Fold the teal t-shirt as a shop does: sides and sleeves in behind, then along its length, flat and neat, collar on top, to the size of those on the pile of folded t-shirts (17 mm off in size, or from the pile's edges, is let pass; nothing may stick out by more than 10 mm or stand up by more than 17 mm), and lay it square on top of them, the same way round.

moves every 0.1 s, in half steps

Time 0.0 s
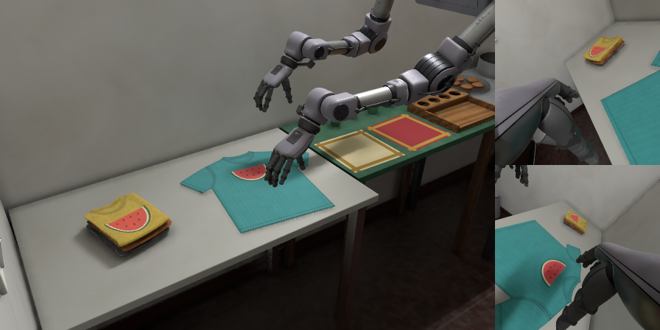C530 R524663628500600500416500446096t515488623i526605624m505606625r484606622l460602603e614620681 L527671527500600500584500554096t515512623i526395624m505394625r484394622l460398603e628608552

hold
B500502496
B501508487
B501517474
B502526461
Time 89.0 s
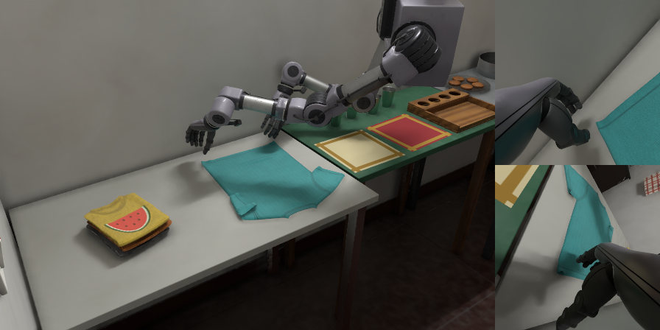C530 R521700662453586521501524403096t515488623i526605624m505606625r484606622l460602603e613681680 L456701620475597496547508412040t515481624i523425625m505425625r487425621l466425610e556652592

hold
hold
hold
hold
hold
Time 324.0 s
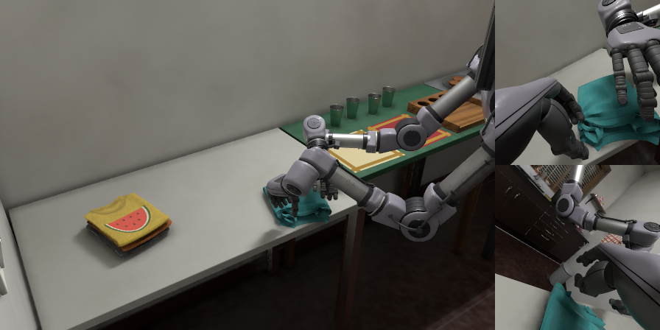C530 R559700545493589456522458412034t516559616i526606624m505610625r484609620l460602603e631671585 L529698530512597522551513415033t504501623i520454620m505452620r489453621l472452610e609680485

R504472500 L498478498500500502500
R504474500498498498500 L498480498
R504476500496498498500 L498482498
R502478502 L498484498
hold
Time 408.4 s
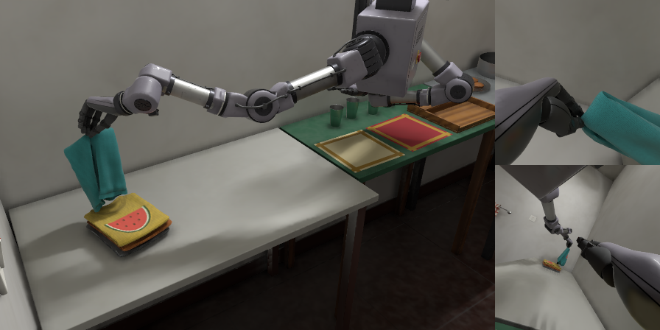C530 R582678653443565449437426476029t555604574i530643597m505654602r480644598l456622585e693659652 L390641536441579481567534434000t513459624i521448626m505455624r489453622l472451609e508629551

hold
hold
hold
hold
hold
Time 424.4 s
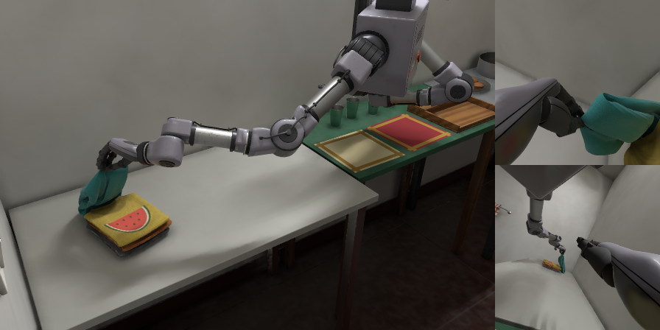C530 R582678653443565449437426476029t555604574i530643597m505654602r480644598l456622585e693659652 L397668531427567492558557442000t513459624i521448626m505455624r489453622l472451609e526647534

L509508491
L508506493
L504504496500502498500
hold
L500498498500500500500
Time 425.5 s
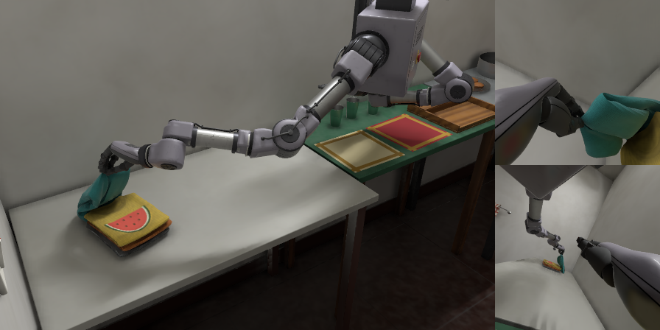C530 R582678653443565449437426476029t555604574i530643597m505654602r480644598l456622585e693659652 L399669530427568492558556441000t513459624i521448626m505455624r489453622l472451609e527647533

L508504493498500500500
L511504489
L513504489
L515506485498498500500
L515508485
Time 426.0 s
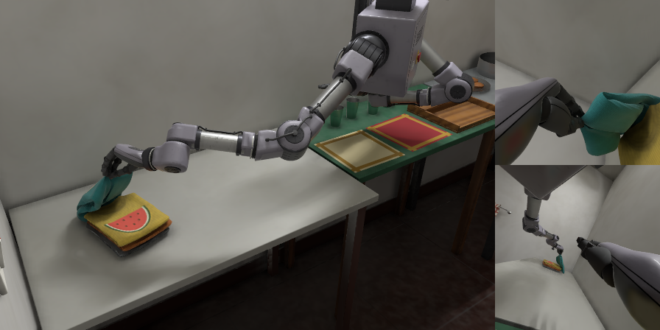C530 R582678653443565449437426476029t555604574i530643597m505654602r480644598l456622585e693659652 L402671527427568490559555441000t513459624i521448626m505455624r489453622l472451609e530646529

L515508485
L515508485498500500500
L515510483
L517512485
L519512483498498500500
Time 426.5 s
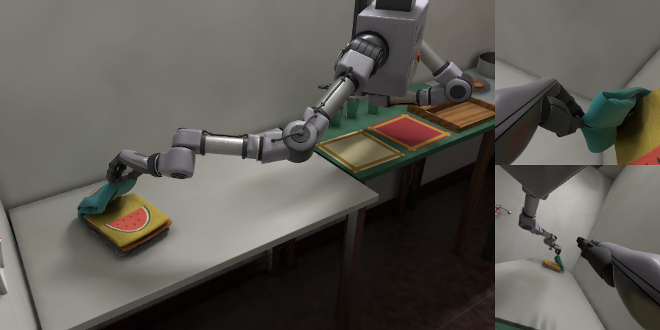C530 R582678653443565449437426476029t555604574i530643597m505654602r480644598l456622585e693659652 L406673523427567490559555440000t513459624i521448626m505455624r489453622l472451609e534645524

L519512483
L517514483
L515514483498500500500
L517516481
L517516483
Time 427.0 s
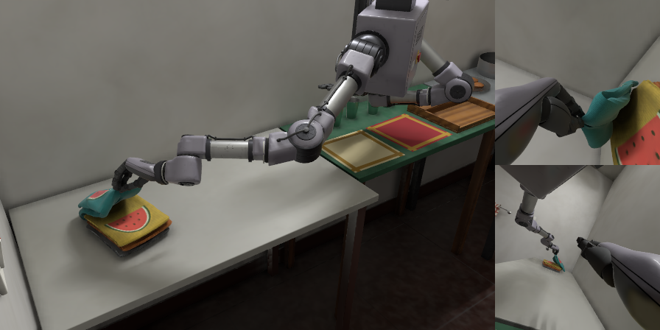C530 R582678653443565449437426476029t555604574i530643597m505654602r480644598l456622585e693659652 L410677518427567488559554440000t513459624i521448626m505455624r489453622l472451609e538642520

L517518483498500500500
L517518485
L517518485498498498500
L515518485
L513520485
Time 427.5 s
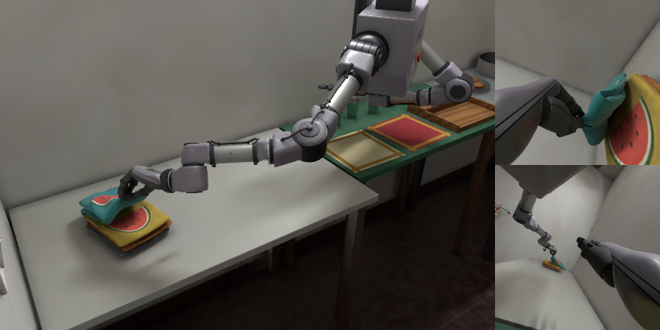C530 R582678653443565449437426476029t555604574i530643597m505654602r480644598l456622585e693659652 L415682514427567486560553440000t513459624i521448626m505455624r489453622l472451609e540639517

L511518485
L511518487
L511518489
L511518489
L509516491
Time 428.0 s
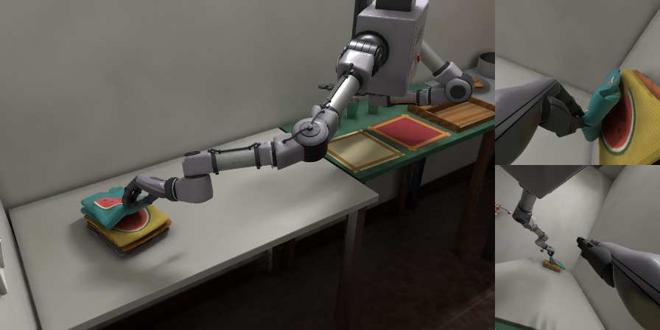C530 R582678653443565449437426476029t555604574i530643597m505654602r480644598l456622585e693659652 L417686511427567486560553440000t513459624i521448626m505455624r489453622l472451609e541639516

L508516493
L506514494
L504508496
hold
hold
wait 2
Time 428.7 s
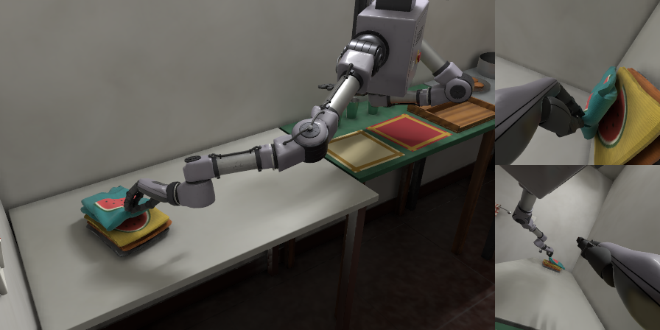C530 R582678653443565449437426476029t555604574i530643597m505654602r480644598l456622585e693659652 L418689510427567486560553440000t513459624i521448626m505455624r489453622l472451609e541640517

L502504500
L502508498
L502510498500502498500
L502510498
L502512496500500498500
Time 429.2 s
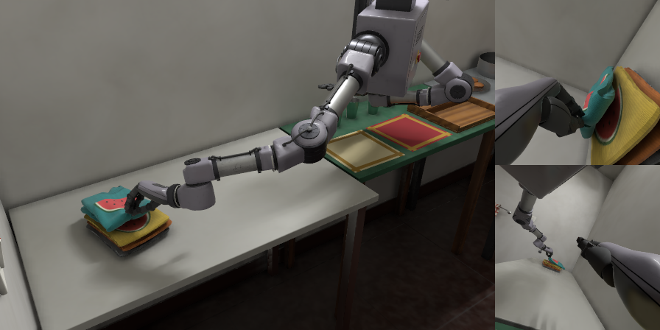C530 R582678653443565449437426476029t555604574i530643597m505654602r480644598l456622585e693659652 L419691510428568487560552439000t513459624i521448626m505455624r489453622l472451609e540641517

L504514496500500498500
L504512498500502496500
L504514496
L504514494
L506516496500500496500
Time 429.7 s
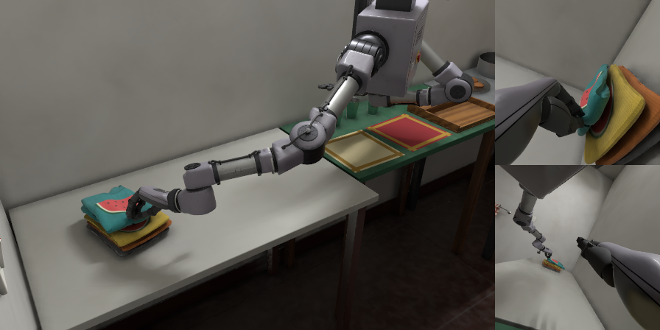C530 R582678653443565449437426476029t555604574i530643597m505654602r480644598l456622585e693659652 L420694509429569487561551439000t513459624i521448626m505455624r489453622l472451609e540642519

L506514496
L506514494500502496500
L506514494500502496500
L506514494498502496500
L506516494498500496500
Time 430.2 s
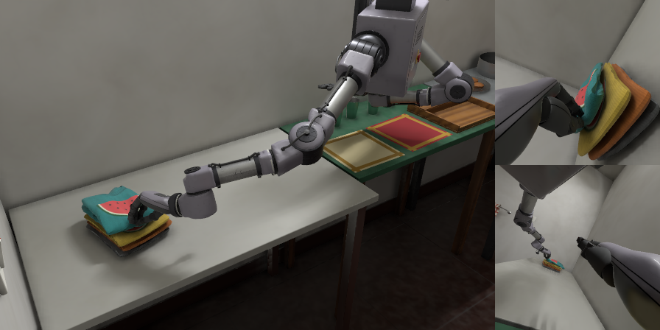C530 R582678653443565449437426476029t555604574i530643597m505654602r480644598l456622585e693659652 L421698507431572487562548438000t513459624i521447626m505455624r489453622l472451609e539644520

L507514491500500496500
L507512491500500496500
L509510491
L511512491500502496500
L513512489
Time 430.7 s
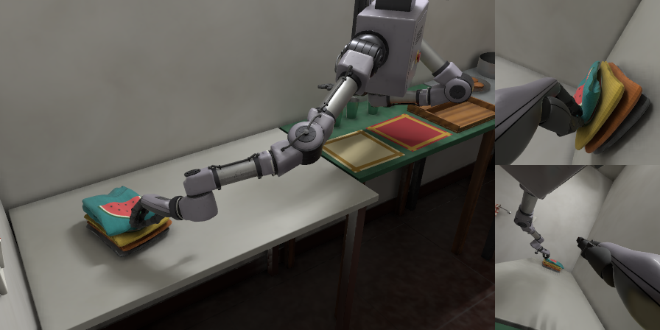C530 R582678653443565449437426476029t555604574i530643597m505654602r480644598l456622585e693659652 L422700506433573488562547437000t513458624i521446627m505454624r489453622l472451609e539644520

L513512489i498528486
L515512487500500496500
L515512487
L515512489498500496500
L511512491t507464479
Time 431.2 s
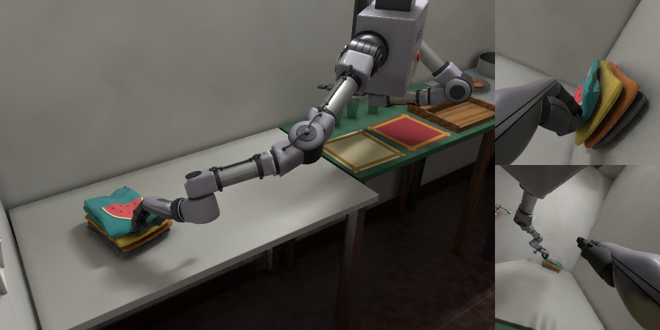C530 R582678653443565449437426476029t555604574i530643597m505654602r480644598l456622585e693659652 L424700504434574489562546437000t514457623i521445627m505454624r489453622l472451609e539643519

hold
hold
L508512497
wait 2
L506510498
L506506498
L506502500
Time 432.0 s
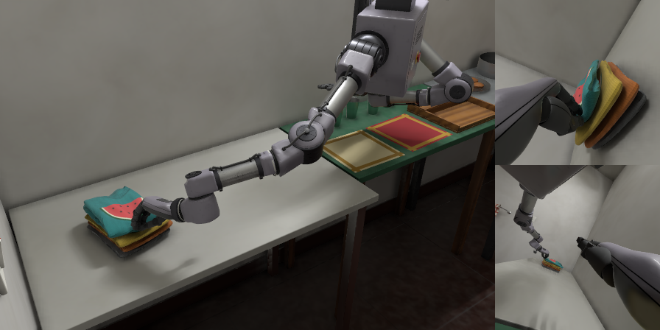C530 R582678653443565449437426476029t555604574i530643597m505654602r480644598l456622585e693659652 L424700504434574489563546437000t514457623i521445627m505454624r489453622l472451609e539643519

L504500500
L502498500
L500496500
L500498500
hold
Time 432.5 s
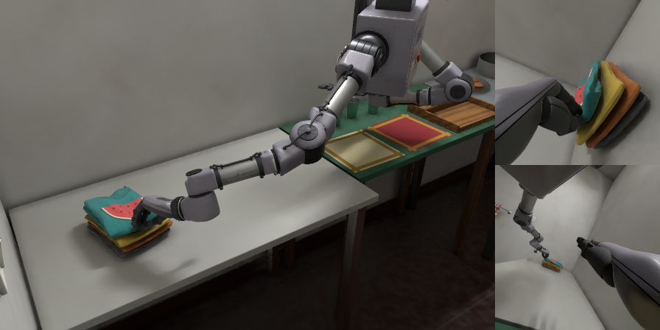C530 R582678653443565449437426476029t555604574i530643597m505654602r480644598l456622585e693659652 L425699503434575488563545437000t514457623i521445627m505454624r489453622l472451609e540642518

L500500500
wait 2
Lt506467481i498527487m500508495r500498500l500499500
L500500500t503486493i499508497m500492501r499491501l498491502
L500498500t501517501i502484500m500470504r498473502l495474502
Lt501533502i503470500m500466502r497463501l493466500
Lt501539502i503474498m500474500r498473499
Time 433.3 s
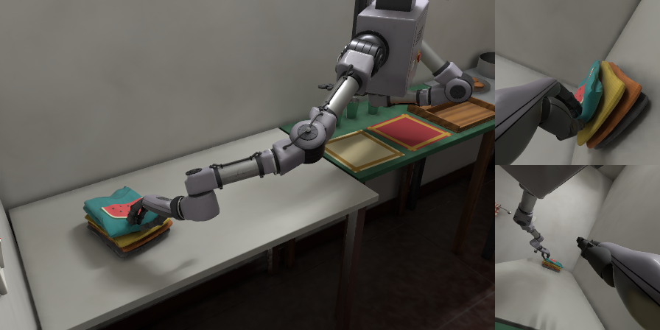C530 R582678653443565449437426476029t555604574i530643597m505654602r480644598l456622585e693659652 L424699504434575488563545437024t515469624i522431627m505429628r487428624l467428612e540642518

Lt500524500i502483498m500486497r499488498
Lt500508499i500496498r500497498
hold
Lt500499500
Lt500499500
Lm500501500
L502498500
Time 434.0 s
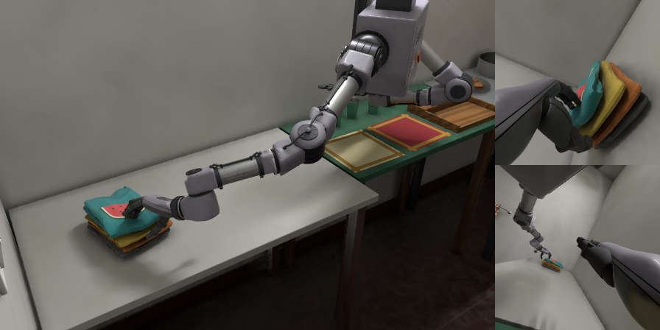C530 R582678653443565449437426476029t555604574i530643597m505654602r480644598l456622585e693659652 L424699504434575488563545437061t515491624i524416625m505415625r486415621l464415610e540642518

L502496498
L504494496
L504492496
L502492498
L502490500
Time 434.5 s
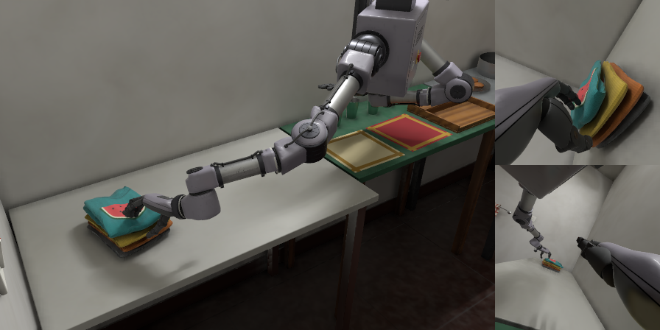C530 R582678653443565449437426476029t555604574i530643597m505654602r480644598l456622585e693659652 L425697503434575488563545437060t515491624i524416625m505416625r486415621l464415610e541640517

L502490500
L502488498
L500484500
L498482502500500498500
L494484502502500496500
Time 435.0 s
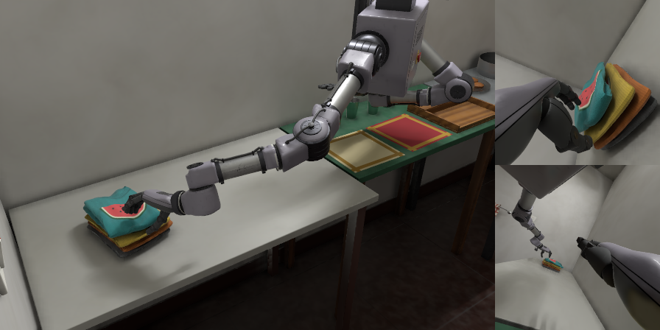C530 R582678653443565449437426476029t555604574i530643597m505654602r480644598l456622585e693659652 L425694503435575488563545437060t515491624i524416625m505416625r486415621l464415610e542637515

L492482505501498492500
L490482507501498490500
L490482507501498490500
L489480509501496490500
L489478509501496488500
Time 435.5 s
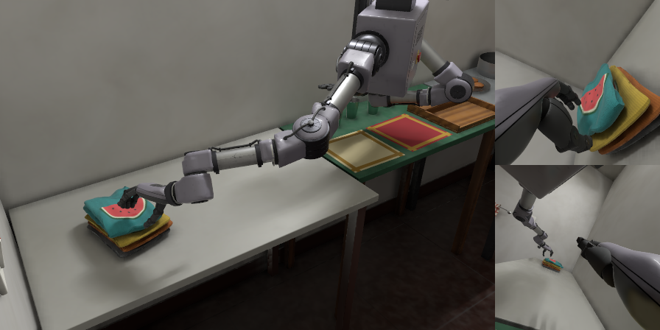C530 R582678653443565449437426476029t555604574i530643597m505654602r480644598l456622585e693659652 L423689504442580488568540439060t515491624i524416625m505416625r486415621l464415610e541636515

L489476509501496488500
L487476509501496488500
L487476511501496486500
L489476511501496486500
L489474511501496486500
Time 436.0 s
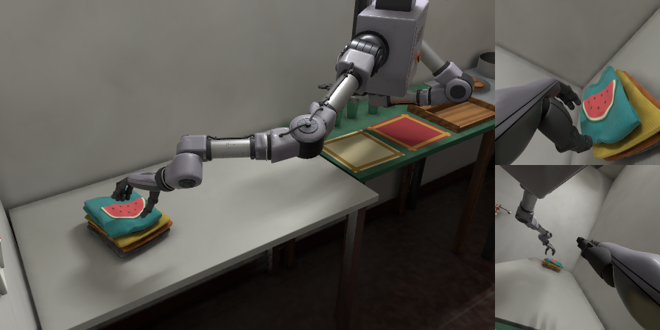C530 R582678653443565449437426476029t555604574i530643597m505654602r480644598l456622585e693659652 L421683507452587487574532442060t515491624i524416625m505416625r486415621l464415610e538637517

L491474511501494486500
L491476511499490486500
L491476511499486488500
L491476513499482492500
L493476512500478494500
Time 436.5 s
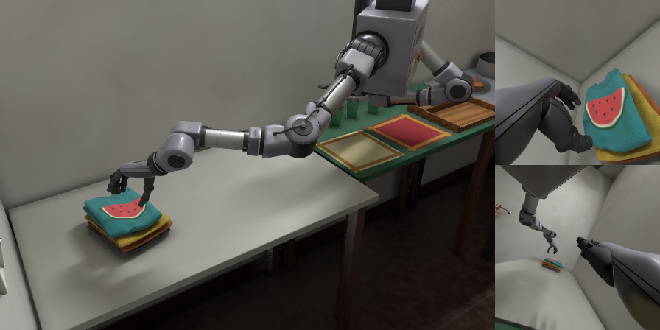C530 R582678653443565449437426476029t555604574i530643597m505654602r480644598l456622585e693659652 L419677509464592484583524450060t515491624i524416625m505416625r486415621l464415610e535639521

L493476512500476494500
L493476512500478494500
L493476514498478494500
L493476512498478496500
L495478512500478496500
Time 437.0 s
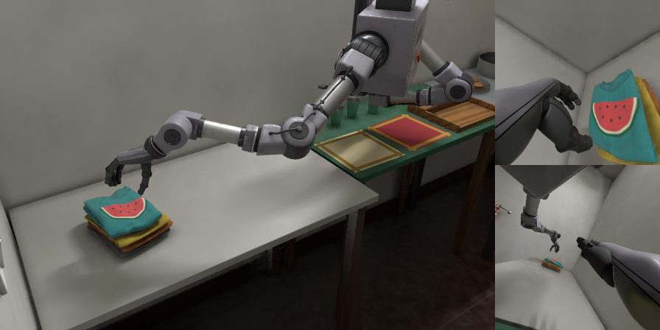C530 R582678653443565449437426476029t555604574i530643597m505654602r480644598l456622585e693659652 L417671513473593476593519468060t515491624i524416625m505416625r486415621l464415610e532642524

L495478510500478494500
L495480512500480494500
L495482512500480494500
L497482512498482494500
L497484510498482494500
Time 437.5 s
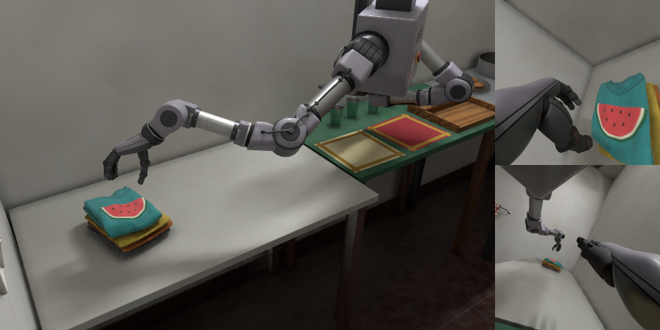C530 R582678653443565449437426476029t555604574i530643597m505654602r480644598l456622585e693659652 L416665515482594472598514485060t515491624i524416625m505416625r486415621l464415610e526645532

L499484510500482494500
L499486510500484496500
L499486508500486496500
L499486508498486496500
L499486508498486496500
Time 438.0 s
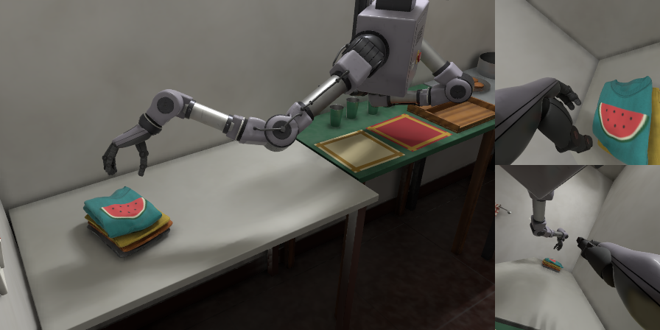C530 R582678653443565449437426476029t555604574i530643597m505654602r480644598l456622585e693659652 L416661517490595470599510500060t515491624i524416625m505416625r486415621l464415610e521646540

L500490506500490496500
L500496504500494498500
hold
hold
hold
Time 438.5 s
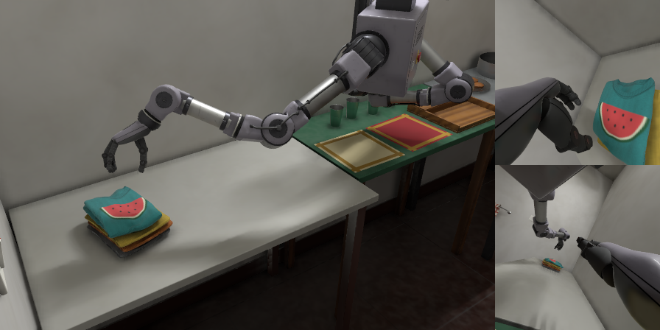C530 R582678653443565449437426476029t555604574i530643597m505654602r480644598l456622585e693659652 L416660518493595469599509505060t515491624i524416625m505416625r486415621l464415610e519646543

Lt502499500i500498500
Lt523489501i501485498m500492501r500498501
Lt548463490i503468492m500473501r499484500l499495498
Lt552440473i505453480m500450492r497463493l497486494
Lt528428457i505458476m500447482r496456486l494471484
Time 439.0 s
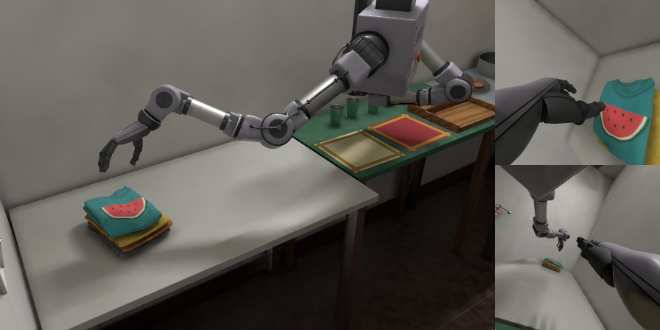C530 R582678653443565449437426476029t555604574i530643597m505654602r480644598l456622585e693659652 L416660518493595469599509505056t571447608i528375613m505376623r483388619l462406606e519646543

Lt495439460m500461478r496460478l494471481
Li501489490
Lt487485491i500496495m500492492r499488489
Lt493495497m500497496l499495494
L504504502502500500500t495497498i500498497m500498498
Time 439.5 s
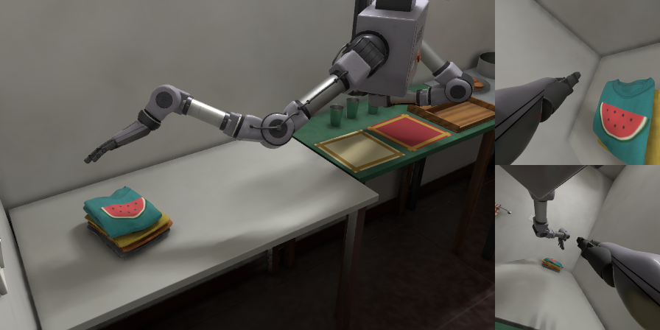C530 R582678653443565449437426476029t555604574i530643597m505654602r480644598l456622585e693659652 L416660518493595469599509505030t558398575i530359600m505347603r480356598l456379587e519646543

L511510509504498502500i500498497
L519516517508494505500
L524522523511492507500
L524526527512492507500
L522526527512492507500
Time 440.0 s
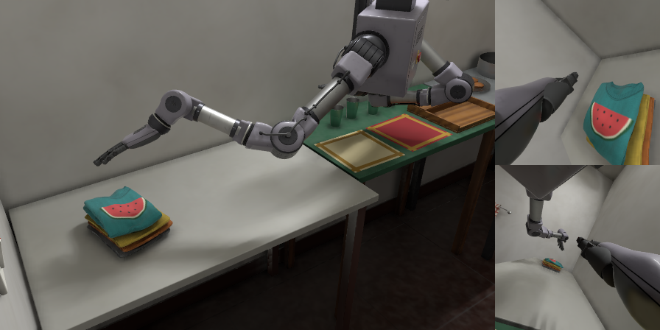C530 R582678653443565449437426476029t555604574i530643597m505654602r480644598l456622585e693659652 L421665524489596476598514511028t555396574i530359600m505346602r480355598l456378585e526649536

L520528527512490507500
L520532527515490509500
L518534527517490509500
L516536525517488509500
L514540525517488509500
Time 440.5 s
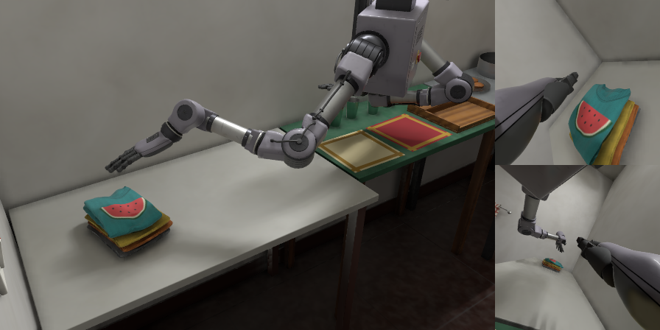C530 R582678653443565449437426476029t555604574i530643597m505654602r480644598l456622585e693659652 L426674531483598487595519523028t555396574i530359600m505346602r480355598l456378585e535653530

L510540523517488511500
L505540522517488511500
L501542520517488511500
L497542518515488509500
L495544518511488507500
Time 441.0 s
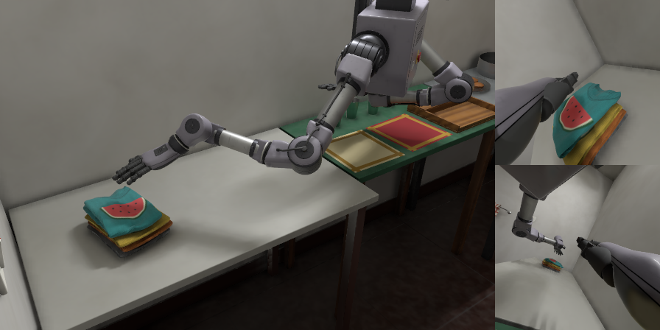C530 R582678653443565449437426476029t555604574i530643597m505654602r480644598l456622585e693659652 L426685537475597498590524536028t555396574i530359600m505346602r480355598l456378585e540659531

L491542517505486508500
L487542515500484506500
L483540513496484504500
L479540511496486504500
L479540509496486504500
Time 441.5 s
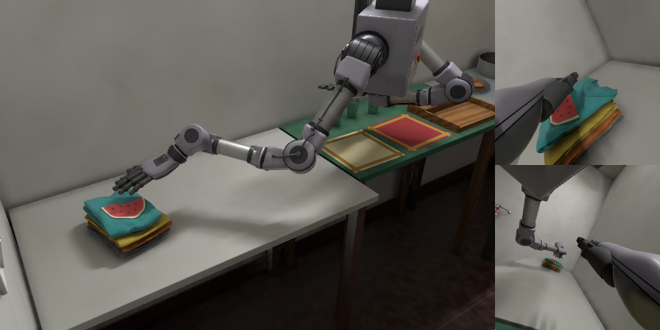C530 R582678653443565450437426476029t555604574i530643597m505654602r480644598l456622585e693659652 L422695540471596495584528547028t555396574i530359600m505346602r480355598l456378585e538668544

L478538507496486502500
L478534507496488502500
L478530505496490502500
L484526503496492502500
L492520503
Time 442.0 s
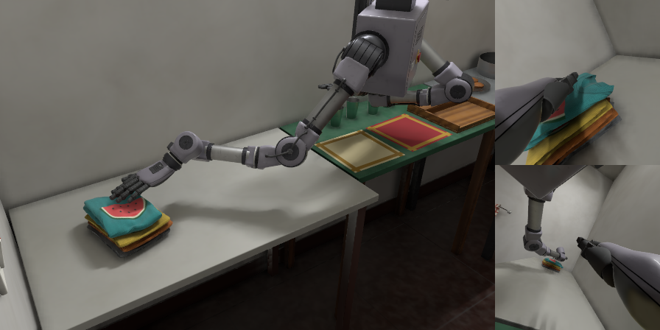C530 R582678653443565449437426476029t555604574i530643597m505654602r480644598l456622585e693659652 L417703541471595489578530554028t555396574i530359600m505346602r480355598l456378585e533671556

L498516500
L500516498
L500518500
L500518500
L502518500
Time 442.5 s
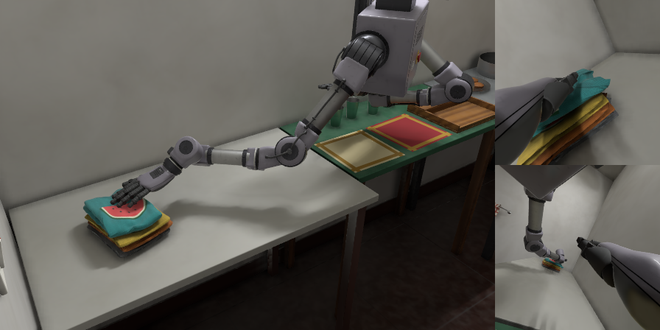C530 R582678653443565449437426476029t555604574i530643597m505654602r480644598l456622585e693659652 L417707541470595489578531554028t555396574i530359600m505346602r480355598l456378585e532671558

L500516500
L500516500
L500512500
L500512500
L502512500m500501500
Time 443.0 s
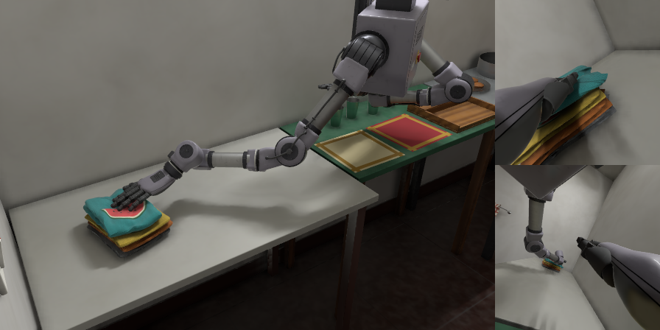C530 R582678653443565449437426476029t555604574i530643597m505654602r480644598l456622585e693659652 L417711541470595489578531554029t555396574i530359600m505346601r480355597l456378585e532672559

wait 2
L500502500m500501501
Lr500501501
hold
L500502500m500501502
L498502498500498500500
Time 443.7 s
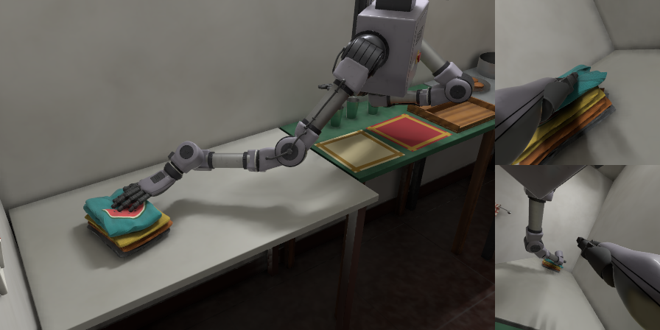C530 R582678653443565449437426476029t555604574i530643597m505654602r480644598l456622585e693659652 L417711541470595488578531554029t555396574i530359600m505346601r480355597l456378585e533672559

L496502496m500502502
L494502496502496500500r500502502
L494502494
L494500494502496498500
L494502494500496498500
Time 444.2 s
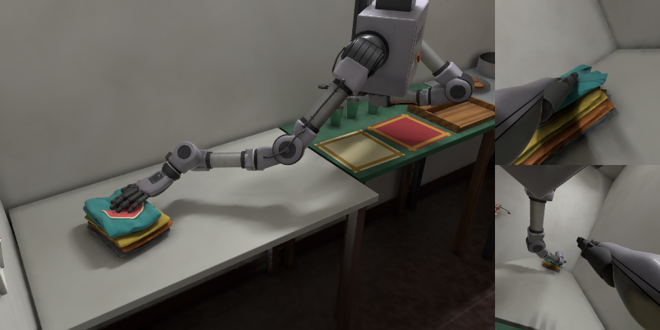C530 R582678653443565449437426476029t555604574i530643597m505654602r480644598l456622585e693659652 L415711540470595488576531556028t555396574i530359600m505347602r480356598l456378585e531671561

L492502495500496500500m500500501
L491502493502496500500
L491500493502494498500
L491500491502494498500
L491500493502494500500
